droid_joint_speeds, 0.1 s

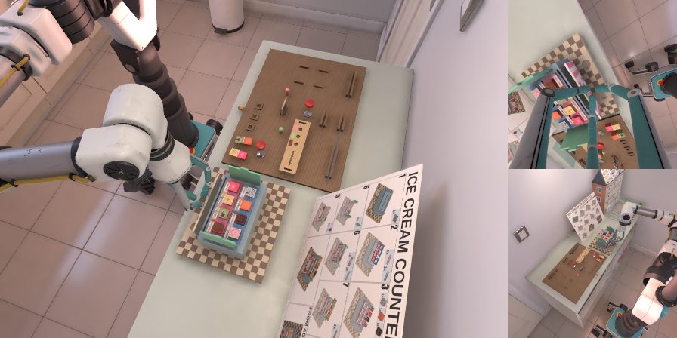R joints 96 89 -83 113 -90 88 80, 440 -410 945, 16 2 -99, -57 82 -8, 12, tips 0 -12 199, 11 7 200, -11 6 199. Torso joints 299. Base. Camera 695 -618 1615, -22 43 -88, 92 39 -4

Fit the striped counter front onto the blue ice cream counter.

[-0.04, -0.06, -0.02, -0.06, -0.03, -0.05, 0.00, 0.93, 0.000, 0.000, 0.000, 0.000, 0.000, 0.000, 0.000, 0.000, 0.000, 0.000, 0.000, 0.000, 0.00]
